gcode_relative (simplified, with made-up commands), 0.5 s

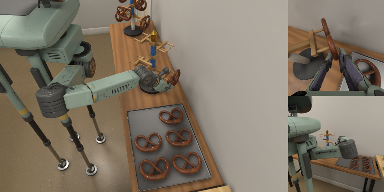R 666 10 121, 47 51 -72, 66 -75 -10, 17. Base. Camera 636 -739 871, -8 66 -74, 99 12 0

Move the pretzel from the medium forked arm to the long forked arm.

G91 G1 X-15.3 Y8.9 Z-11.3 A0.3 B0.0 C0.4 S9.1
